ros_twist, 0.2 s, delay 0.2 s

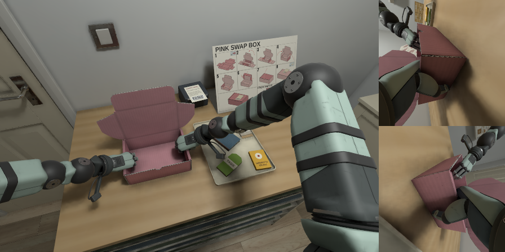R 533 -101 26, 37 6 -93, -2 100 5, 5, tips 13 26 104, 17 44 104, 4 44 105, -10 44 102. L 524 113 18, 48 1 -88, -11 99 -5, 5, tips 8 -29 104, 17 -46 104, 4 -48 104, -10 -49 103. Base. Head -14 49. Camera 130 -20 638, 64 -16 -75, -25 -97 0

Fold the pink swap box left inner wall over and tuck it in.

right_twist: {linear: {x: 0.000, y: -0.002, z: 0.003}, angular: {x: 0.00, y: 0.00, z: 0.00}}
right_gripper: {position: 0.007}
right_thumb: {thumb_x: -0.003, thumb_y: -0.018, thumb_z: 0.005}
right_index: {index_x: 0.000, index_y: 0.007, index_z: 0.003}
right_middle: {middle_x: 0.000, middle_y: 0.007, middle_z: 0.002}
right_ring: {ring_x: 0.000, ring_y: 0.005, ring_z: 0.002}
left_twist: {linear: {x: 0.001, y: 0.000, z: 0.006}, angular: {x: 0.00, y: 0.00, z: 0.00}}
left_gripper: {position: 0.007}
left_thumb: {thumb_x: -0.002, thumb_y: 0.015, thumb_z: 0.005}
left_index: {index_x: 0.000, index_y: -0.008, index_z: 0.003}
left_middle: {middle_x: 0.000, middle_y: -0.005, middle_z: 0.003}
left_ring: {ring_x: 0.000, ring_y: -0.007, ring_z: 0.003}
cmd_vel: {linear: {x: 0.000, y: 0.000}, angular: {z: 0.00}}
head: {pan: 0.00, tilt: 0.00}
